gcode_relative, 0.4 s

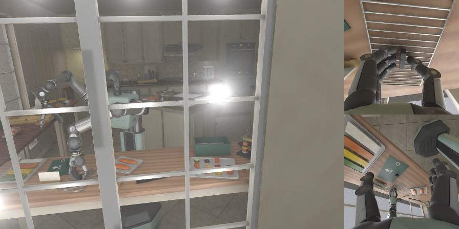R 405 -380 256, 6 22 -97, -97 24 0, 126, tips 0 -75 145, 23 74 147, 0 74 147, -23 74 147. L 638 81 24, -1 0 -100, -21 98 0, 22, tips 0 21 145, 23 -19 146, 0 -19 147, -23 -19 147. Base. Camera 1602 1133 784, -89 -37 -28, -38 92 -3

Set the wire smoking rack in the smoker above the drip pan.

T2 G91 G1 X0.0 Y0.1 Z-0.4 A0.0 B0.0 C0.0 S16.3
T2 M100 (thumb) 0.0 -4.6 0.6
T2 M100 (index) 0.0 4.4 0.0
T2 M100 (middle) 0.0 4.4 0.0
T2 M100 (ring) 0.0 5.1 0.0
